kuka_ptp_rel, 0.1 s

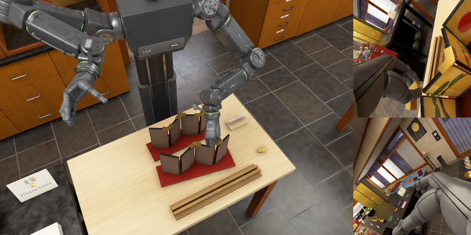R joints -10 127 23 134 -145 70 15, 529 -298 1468, 96 27 -12, 26 -96 -6, 81, tips 13 -10 103, 18 89 104, 3 90 105, -11 90 102, -24 88 86. L joints 30 38 -61 116 11 -69 31, 470 103 998, 18 20 -96, -85 53 -5, 11, tips 12 -25 105, 20 -49 106, 5 -49 105, -9 -36 47, -18 -35 42. Torso joints 914. Base. Camera 1019 -194 2011, -58 15 -80, 30 95 -4

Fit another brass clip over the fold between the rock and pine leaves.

L: PTP_REL {A1 -0.30, A2 -0.74, A3 -0.36, A4 -0.52, A5 -1.78, A6 -0.61, A7 0.58}
L: GRIP(0.0)
